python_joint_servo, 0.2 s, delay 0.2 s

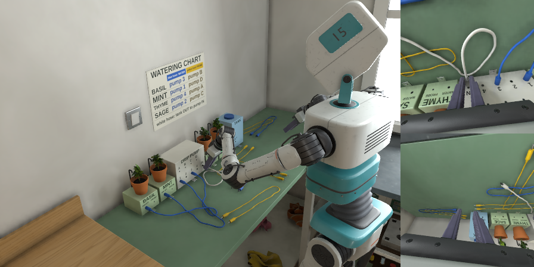R joints 66 63 -72 138 40 -82 74, 476 -230 175, 67 0 -74, 0 100 0, 32. L joints 52 22 -52 77 27 -82 53, 652 192 45, 48 12 -87, -23 97 1, 13. Torso joints 399. Base. Camera -502 1090 955, 72 -54 -44, -62 -78 -6
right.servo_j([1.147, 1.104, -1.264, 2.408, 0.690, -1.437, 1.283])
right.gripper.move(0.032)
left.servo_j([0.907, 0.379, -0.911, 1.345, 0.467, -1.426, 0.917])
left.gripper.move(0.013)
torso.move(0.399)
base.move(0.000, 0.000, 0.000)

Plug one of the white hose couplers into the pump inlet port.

right.servo_j([1.147, 1.103, -1.265, 2.406, 0.690, -1.436, 1.282])
left.servo_j([0.917, 0.369, -0.908, 1.314, 0.469, -1.413, 0.903])
left.gripper.move(0.000)
